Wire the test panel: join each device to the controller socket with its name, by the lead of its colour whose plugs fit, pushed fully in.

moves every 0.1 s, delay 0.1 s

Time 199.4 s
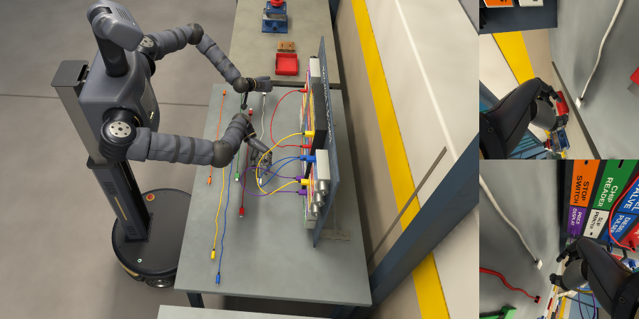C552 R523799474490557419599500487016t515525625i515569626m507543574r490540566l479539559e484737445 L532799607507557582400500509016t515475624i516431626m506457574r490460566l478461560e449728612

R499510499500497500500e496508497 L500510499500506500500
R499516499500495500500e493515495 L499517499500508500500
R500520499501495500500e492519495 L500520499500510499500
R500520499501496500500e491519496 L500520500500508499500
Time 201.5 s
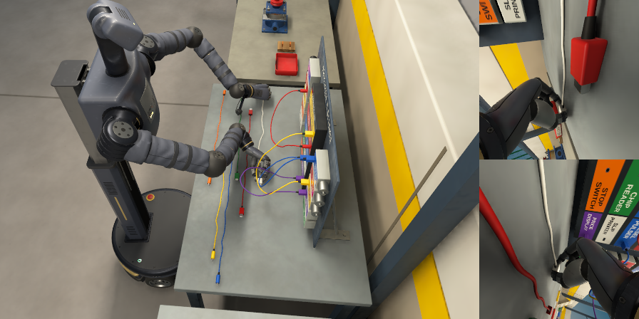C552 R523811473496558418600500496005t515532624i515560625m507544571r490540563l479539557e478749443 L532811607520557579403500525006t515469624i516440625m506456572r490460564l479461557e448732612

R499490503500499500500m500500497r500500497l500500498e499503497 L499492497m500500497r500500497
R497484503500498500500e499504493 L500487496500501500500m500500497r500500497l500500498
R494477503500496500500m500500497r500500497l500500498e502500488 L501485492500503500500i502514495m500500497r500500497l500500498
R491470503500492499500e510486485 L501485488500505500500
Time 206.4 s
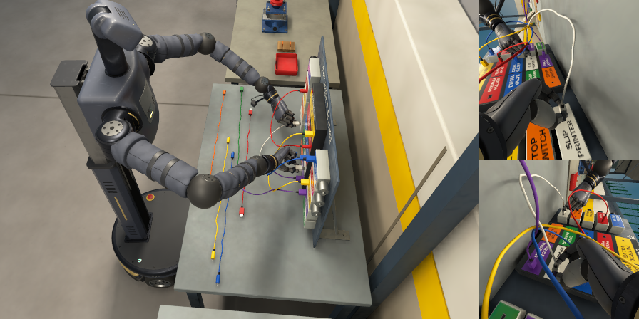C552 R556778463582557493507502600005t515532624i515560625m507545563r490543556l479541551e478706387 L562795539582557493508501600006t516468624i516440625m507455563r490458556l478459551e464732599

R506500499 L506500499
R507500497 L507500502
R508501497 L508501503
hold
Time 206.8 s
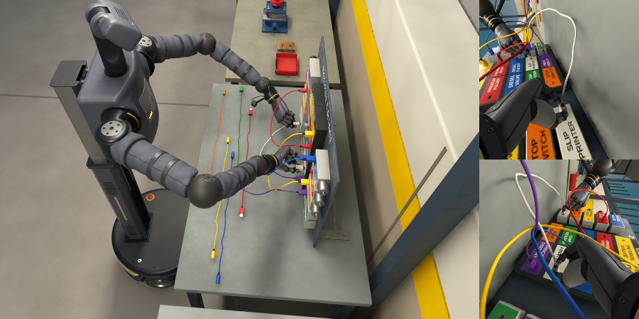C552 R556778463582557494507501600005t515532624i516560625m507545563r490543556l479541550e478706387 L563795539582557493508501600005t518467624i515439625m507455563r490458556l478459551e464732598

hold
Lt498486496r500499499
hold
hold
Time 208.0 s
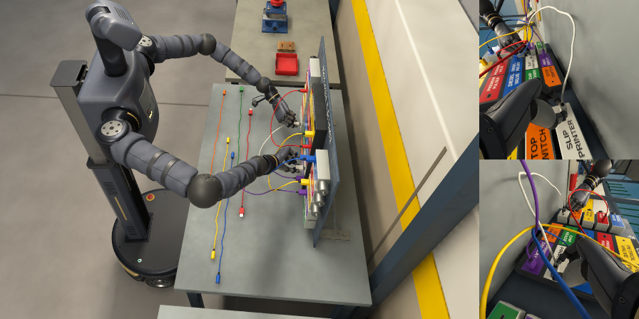C552 R556778463582557494507501600005t516532624i516560625m507545563r490543556l479541550e478706387 L564795539582557493508501600005t516468624i515439625m507455563r490457556l478459551e465732598

hold
hold
hold
hold
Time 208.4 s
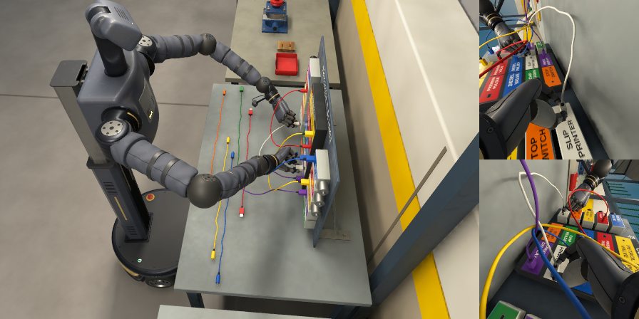C552 R556778463582557494507501600005t516532624i516560625m507545563r490543556l479541550e478706387 L564795539582557493508501600005t515468624i515439625m507455563r490457556l478459551e465732598

hold
hold
hold
hold
hold
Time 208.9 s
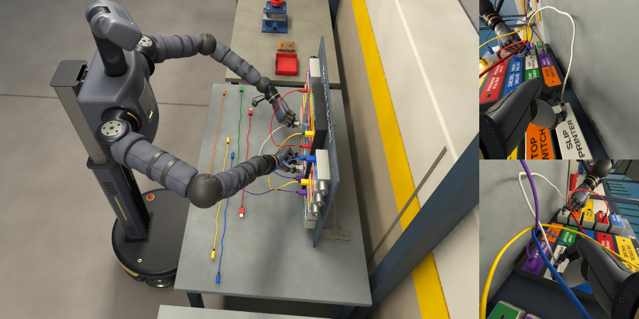C552 R556778463582557494507501600005t516532624i516560625m507545563r490543556l479541550e478706387 L564795539582557493508501600005t515468624i515439625m507455563r490457556l478459551e465732598

hold
hold
hold
hold
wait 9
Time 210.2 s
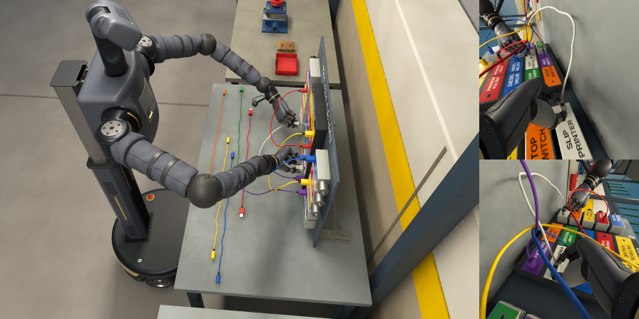C552 R556778463582557494507501600005t516532624i516560625m507545563r490543556l479541550e478706387 L564795539582557493508501600005t515468624i515439625m507455563r490457556l478459551e465732598

hold
hold
hold
hold
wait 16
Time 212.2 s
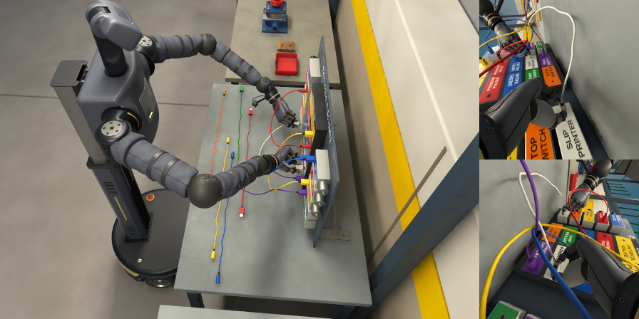C552 R556778463582557494507501600005t516532624i516560625m507545563r490543556l479541550e478706387 L564795539582557493508501600005t515467624i515439625m507455563r490457556l478459551e465732598

hold
hold
hold
hold
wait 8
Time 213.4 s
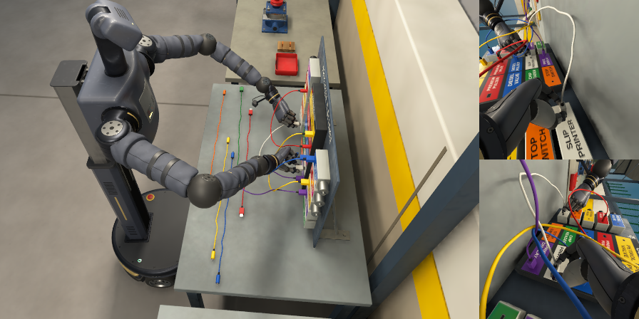C552 R556778463582557494507501600005t516532624i516560625m507545563r490543556l479541550e478706387 L564795539582557493508501600005t514467624i515439625m507455563r490457556l478459551e465732598

hold
hold
hold
hold
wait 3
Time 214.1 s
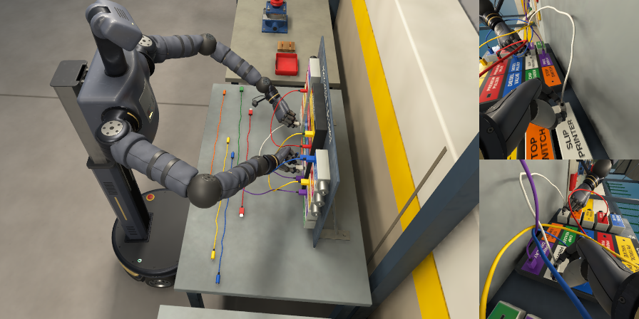C552 R556778463582557494507501600005t516532624i516560625m507545563r490543556l479541550e478706387 L564795539582557493508501600005t514467624i515439625m507455563r490457556l478459551e465732598

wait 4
R509500496t501520493i503480493 L505501501t501483494i503519493
R510501495t503531487i506470486m499500501r500499501 L508501502t503472488i506529486m500500501r500500501l500500501
R512501495t504535483i507466482 L510501502t504467485i507533483
R513501495t504536483 L511501501i507534482
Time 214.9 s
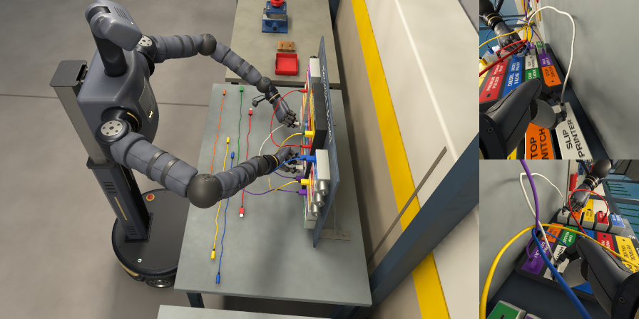C552 R557778463582557494506501600005t516532624i516560625m507545563r490543556l479541551e478706387 L564795539582557493508501600005t515467623i515439625m507455563r490457556l478459551e465732597

R513501495r499501499 L510502501500499500500m500500499r499500499
Ri507465481m500500499 Lt501469486l500500499
hold
hold
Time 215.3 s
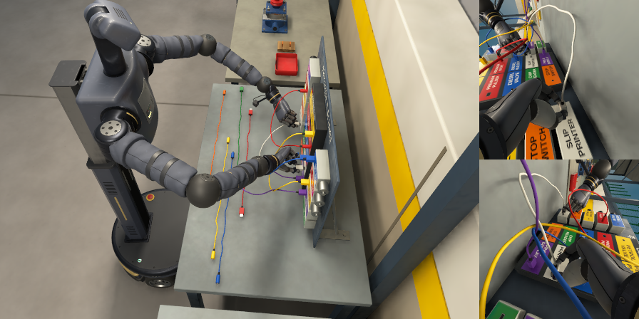C552 R557778463582557494506501600004t516533624i516560625m506545563r490543556l479541551e478707387 L565795539582557493508501600004t518466623i516439625m507455563r490457556l478459551e465733597

hold
hold
hold
hold
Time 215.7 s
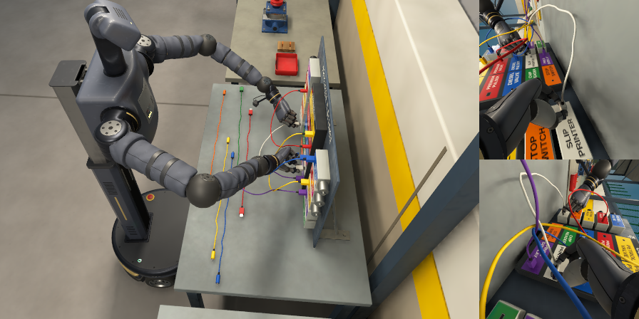C552 R557778463582557494506501600004t516532624i516560625m506545562r490543556l479541551e478707387 L565795539582557493508501600004t518466623i515439625m507455563r489457556l478459550e465733597

Lt498469486i507535482
hold
hold
hold
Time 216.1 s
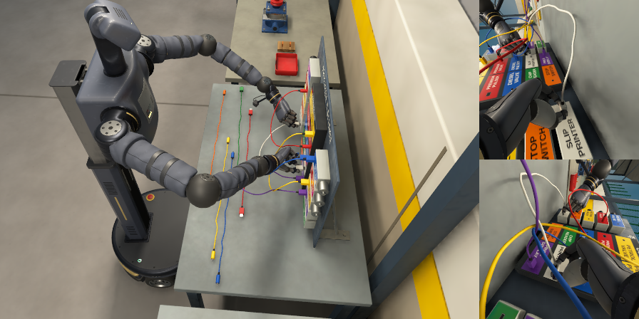C552 R557778463582557494506501600004t516532624i516560625m506545562r490543556l479541551e478707387 L565795539581557493508501600004t518466623i516439625m507455563r489457556l478459550e466733597

hold
hold
hold
hold
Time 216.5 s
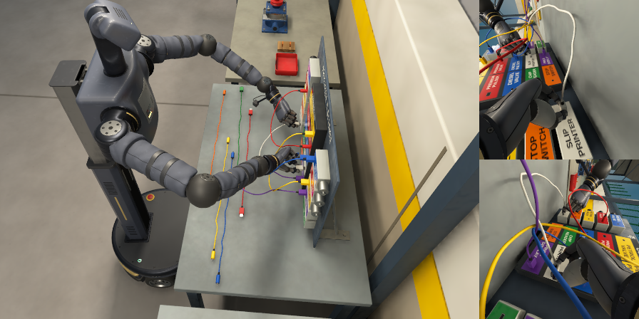C552 R557778463582557494506501600004t516532624i516560625m506545562r490543556l479541551e479707387 L565795539582557493508501600004t517466623i516439625m507455563r489457556l478459550e466733597

hold
hold
hold
Lt498470486i507536481
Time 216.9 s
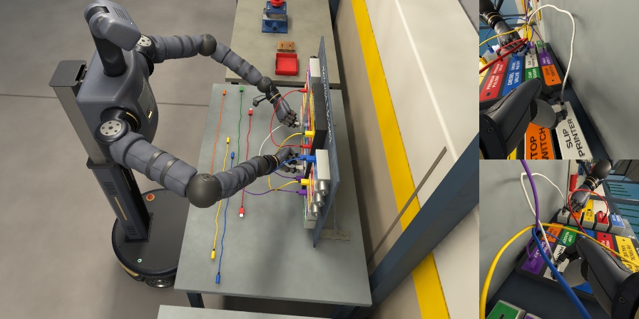C552 R557778463582557494506501600004t516532624i516560625m506545562r490543556l479541551e478707387 L565795539581558493508501600004t517466623i516439625m507455563r489457556l478459550e466733597

hold
hold
hold
hold
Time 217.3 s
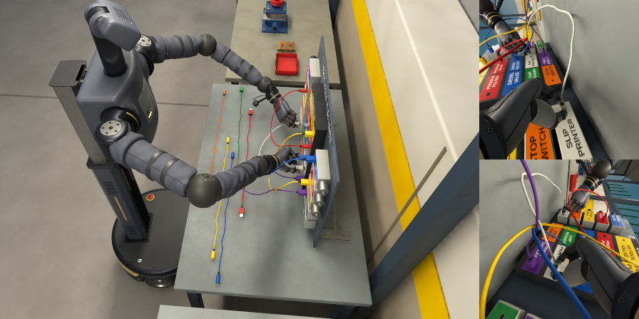C552 R557778463582557494506501600004t516532624i516560625m506545562r490543556l479541551e478707387 L565795539582557493508501600004t515466623i516439625m507455563r489457556l478459550e466733597

R513501495
hold
R512501496
hold
R511501498498502500500
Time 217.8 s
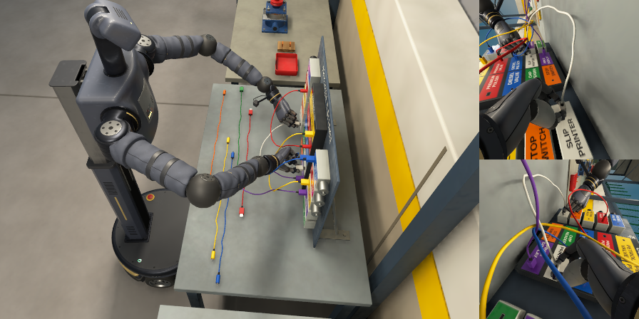C552 R557778463582557494506501600004t516532624i516560625m506545562r490543556l479541551e478706387 L565795539582557493508502600004t514466623i516439625m507455563r489457556l478459550e466733597

R511500499496502501500
R512499498496502501500
R512499497
R512501495500502500500
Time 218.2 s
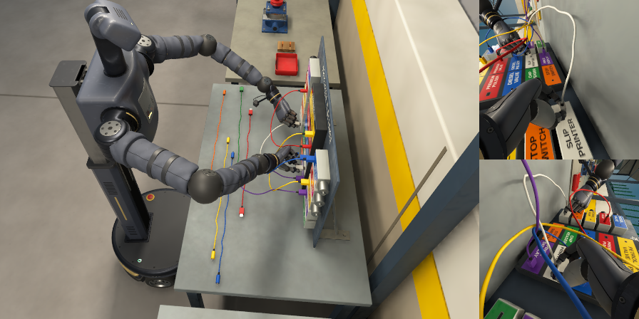C552 R557778463582557492506505600004t516532624i516559625m506545562r490543556l479541550e480703389 L565795539582557493508501600004t514466623i516439625m507455563r489457556l478459550e466733597

R512502493504502500500
R512503494506501500500
R512504495507502500500
R513503496
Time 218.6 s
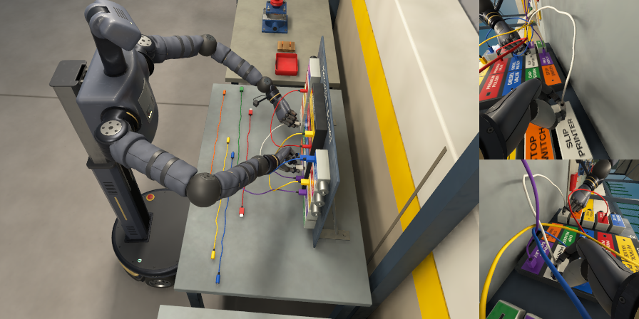C552 R557778463582557495506501600004t516532624i516559625m506545562r490543556l478541551e478707387 L565795539582557493508502600004t514466623i516439625m507455563r489457556l478459550e466733597

R513502497500502500500
R513500497497502500500
R514500496496502500500
hold
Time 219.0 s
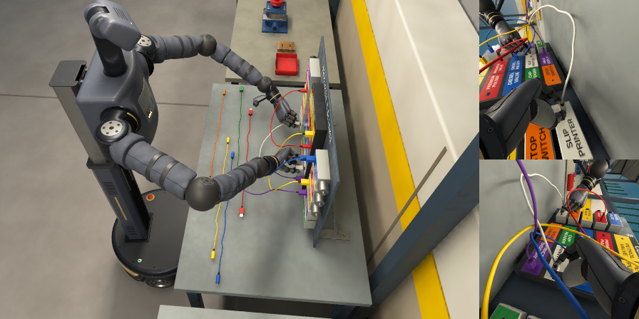C552 R557779463582557495507499600005t516532624i516559625m506545562r489543556l478541551e478708387 L565795539582557493508502600004t514466623i516439625m507455563r489457556l478459550e466733597

R514501495
hold
R515501495
Lt502470487
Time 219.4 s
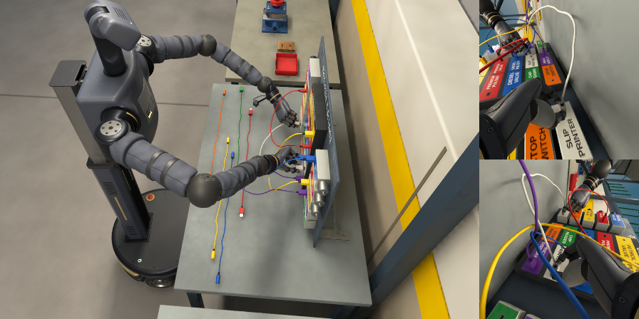C552 R557778463582557494507501600005t517532624i516559625m506545562r489543556l478541551e479707388 L565795539582557493508502600004t514466623i516439625m507455563r489457556l478459550e466733597

hold
R514501495
R513501495500502499500
R512502496499502498500
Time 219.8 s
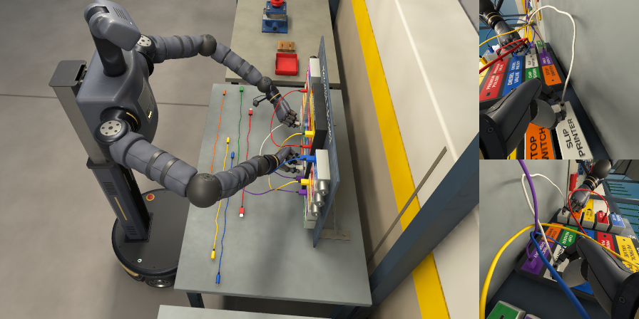C552 R557778463582557494506501600005t517532624i516559625m506545562r489543556l478541551e479707388 L565795539582557493508502600004t514466623i516439625m507455562r489457556l478459550e466733597

R512503496499502497500
R511503496500502496500 Lt503469486
R511503496500501496500
R511503496500501496500
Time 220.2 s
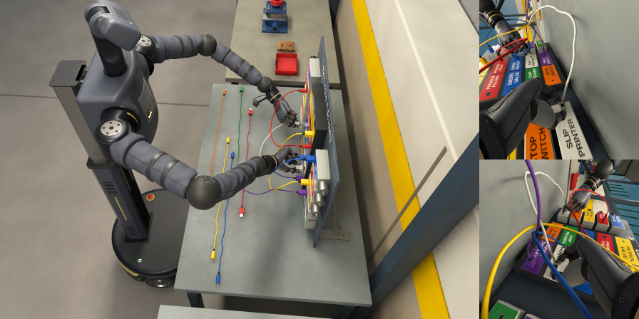C552 R557779463584554493507502600005t517532624i516559625m506545562r489543556l478541551e478709387 L565795539582557493508502600004t514466623i516439625m507455562r489457556l478459550e466733597

hold
hold
hold
hold
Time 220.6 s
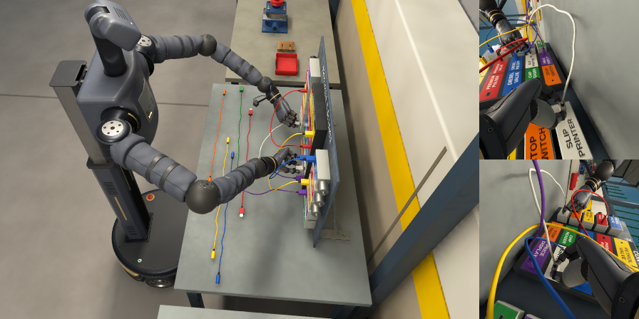C552 R557779463586551494506501600005t517532624i516559625m506545562r489543556l478541551e477712386 L565795539582557493508502600004t514466623i516439625m507455562r489457556l478459550e466733597

R508500497
R504500498
R499500499
R495501500500501501500
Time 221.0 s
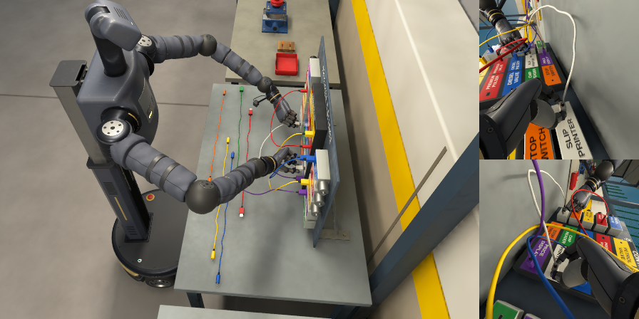C552 R556779463586551493507501600005t516532624i516559625m506545562r489543556l478541551e477712386 L565795539581558493508502600004t514466623i516439625m507455562r489457556l478459550e465733597

R494502500
R496501500
hold
R501501500
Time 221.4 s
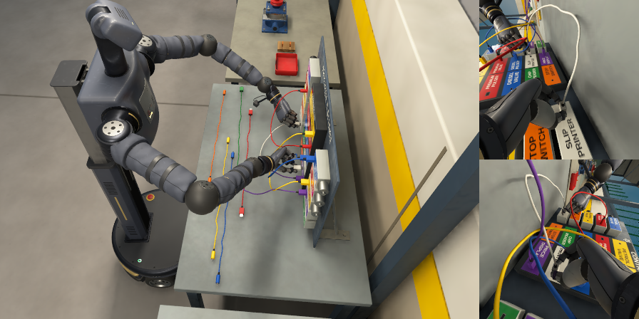C552 R554779463585551493508501600005t516532624i516559625m506545562r489543556l478541551e476711385 L565795539581558493508502600004t514467623i516439625m507455562r489457556l478459550e465733597

R501502500500500501500
hold
hold
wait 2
Lt504469486i507535481
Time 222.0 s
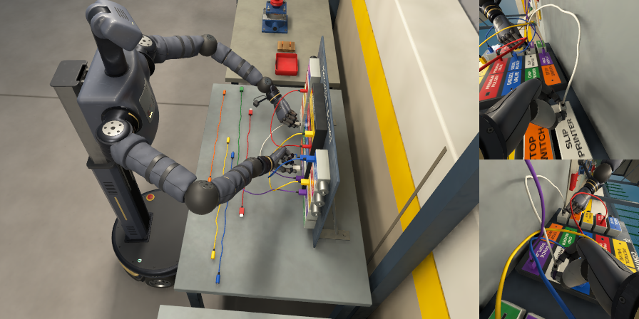C552 R554779463585552493508501600005t516532624i516559625m506545562r489543556l478541551e476710385 L565795539581558493508502600004t514467623i516439625m507455562r489457556l478459550e465733597

R503502501
hold
R503502500
hold
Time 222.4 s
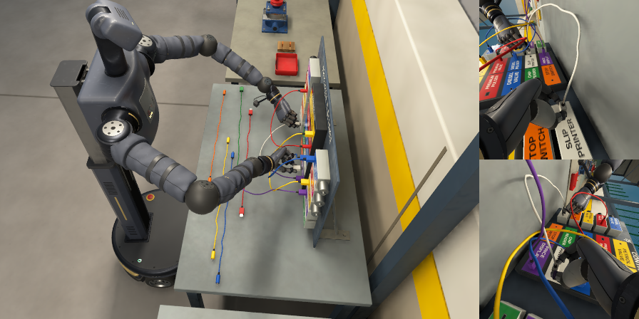C552 R554779463585552493508501600005t516532624i516559625m506545562r489543556l478541551e477711385 L565795539581558493508502600004t515467624i516440625m507455562r489457556l478459550e465733597

hold
hold
R504502499501501501500
R506502500
R506500501501501501500
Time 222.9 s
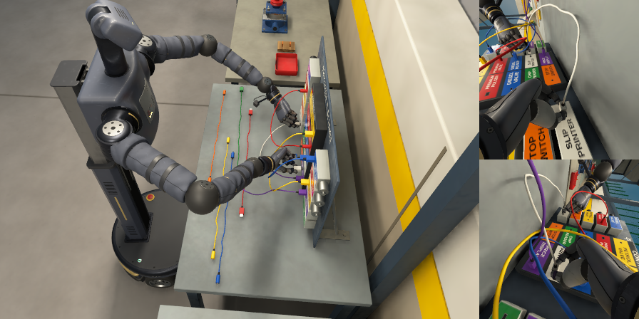C552 R555779463585553492508501600005t516532624i516559625m506545562r489543556l478541551e477711385 L565795539581558493508502600004t515467624i516440625m507455562r489457556l478459550e465733597

R505499502
R504499499
R503500496
R503501499
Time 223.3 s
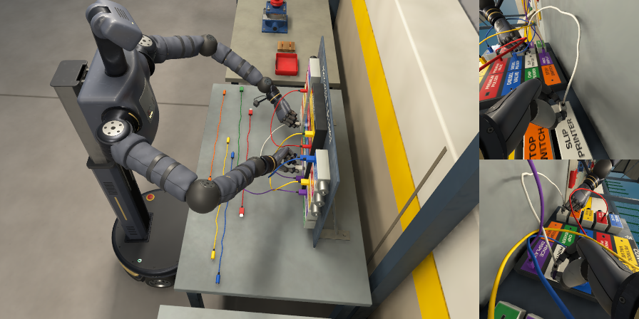C552 R556779463584553492509500600005t516532624i516559625m506545562r489543556l478541551e477711386 L565795539581558492508502600004t515467624i516439625m507455562r489457556l478459550e465733597

R504502503
R503503501
R503503496e500500500
R503504499
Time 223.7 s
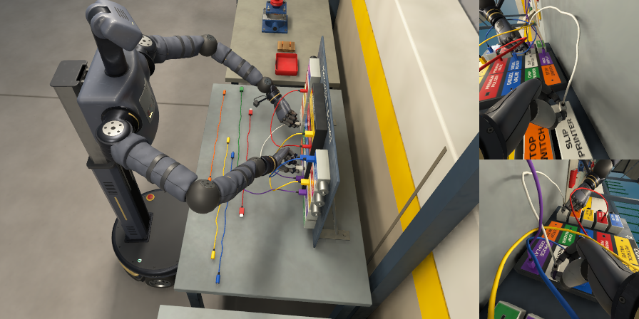C552 R556779463585553492509500600005t516532624i516559625m506545562r489543556l478541551e477711386 L565795539581558493508502600004t515467624i516439625m507455562r489457556l478459550e466733597

R504504503
R504503500
R503502497
R503501498
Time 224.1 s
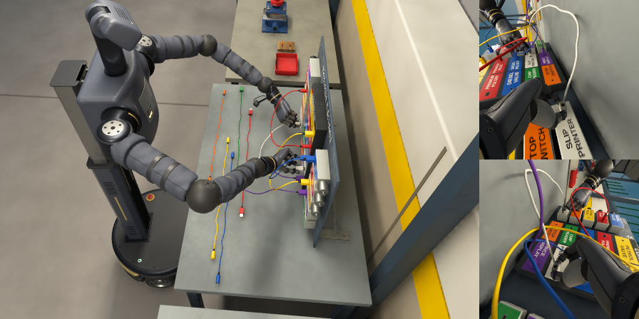C552 R557779463585553492509500600005t515532624i516559625m506545562r489543556l478541551e477711386 L565795539581558493508502600004t515467624i516439625m507455562r489457556l478459550e466733597

R504500501
R506500501
R506501500
R506501498
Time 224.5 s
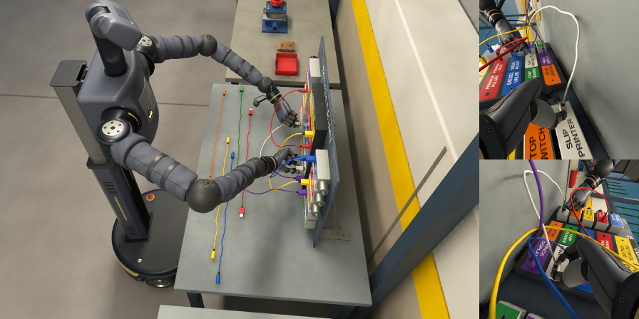C552 R557779463585553492509500600005t516532624i516559625m506545562r489543556l478541551e477711386 L565795539581558493508501600004t515467624i516439625m507455562r489457556l478459550e466733597

R507500497
hold
hold
hold
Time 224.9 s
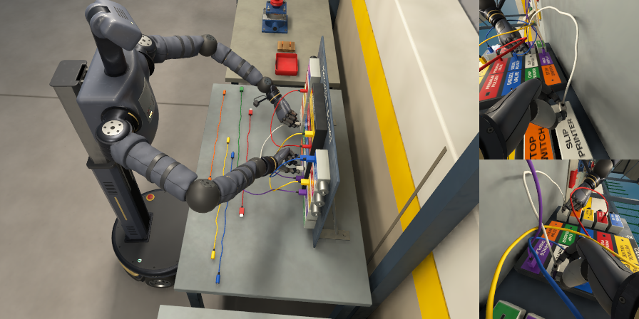C552 R557779463585553493508500600005t516532624i516559625m506545562r489543556l478541551e477711386 L565795539581557493508502600004t515467624i516439625m507455562r489457556l478459550e466733596

hold
R509502497 L508502502
R511502497
R513501496 L509502502
R515501496 L510503502
hold
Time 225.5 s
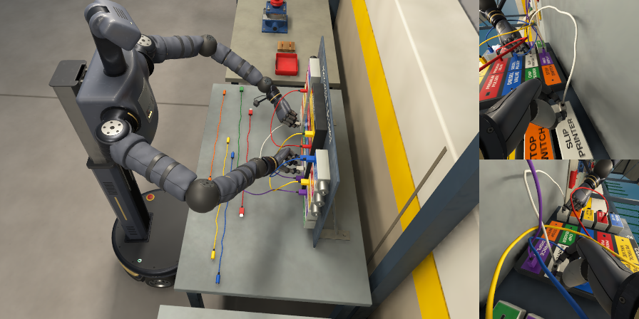C552 R557779463584553493508500600005t516532624i516559625m506545562r489543556l478541551e477711386 L565795539582557492508502600004t515467624i516440625m507455562r489457556l478459550e466733596

L510503502
hold
hold
R514502494500501499500 L511503503500500500500
R515502493500499497500 L511504503500501500500
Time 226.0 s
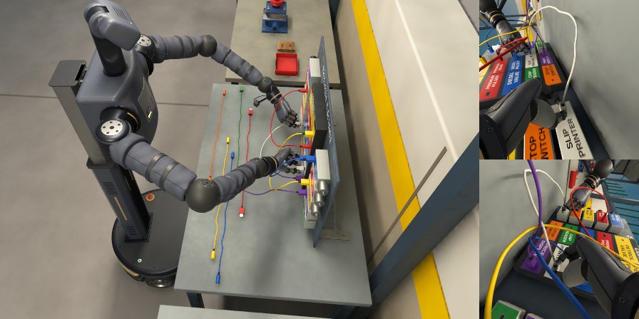C552 R557779463585553493508500600005t517532624i516559625m506545562r489543556l478541551e477711386 L565795539582557492508502600004t515467624i516440625m507455562r489457556l478459550e466733596

R516502492499495495500 L512504504501505500500
R517502491498493495500 L514504505502507500500
R518501493498498498500 L515502503502503503500
R520500495499505500500 L516502501503496506500t504467484i507534482
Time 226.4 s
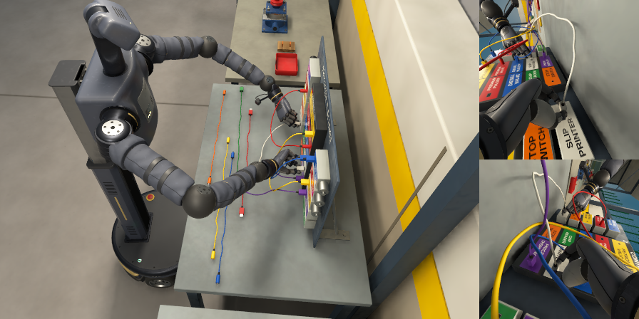C552 R558779463588548499500501600004t517533624i516560625m506545562r489543556l478541551e475716384 L566795539581558487516501599004t516467624i516439625m507455562r489457556l478459550e467734594

R520501497499508496500 L515503500502492501500
R519504497498508491500e503509506 L514506500501491495500
R514508496499503490500e497520501 L512507502500497491500
R513506493499497492500e492521495 L511506504500504491500
